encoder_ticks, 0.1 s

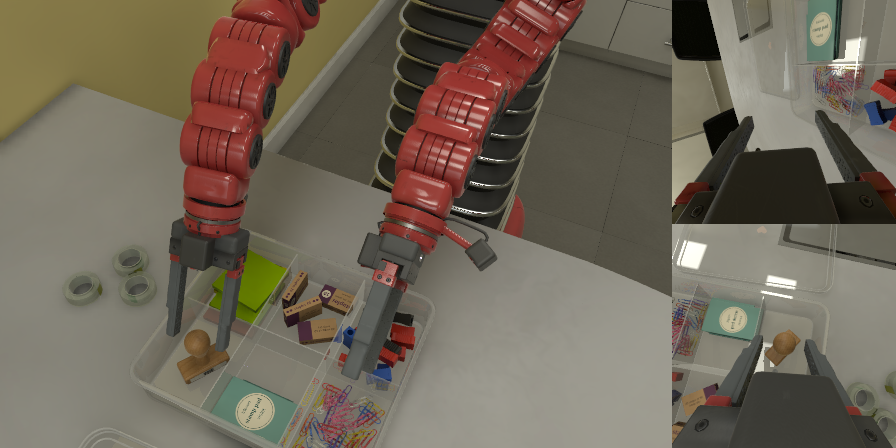R joints 29 19 -24 7 -27 -20 6, 800 -87 79, 55 7 -84, 12 -99 0, 54. L joints 1 9 -9 23 -18 -20 -90, 780 118 137, 84 1 -55, -55 -2 -84, 80. Torso joints 680. Camera 1077 226 736, -59 -28 -76, -43 90 1
2377,2264,1775,2127,1738,1818,2116,54,2059,2152,1946,2305,1845,1817,1026,80,680

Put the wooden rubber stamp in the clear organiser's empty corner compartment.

2434,2230,1699,2181,1623,1762,2030,80,2059,2152,1946,2306,1845,1816,1025,80,680
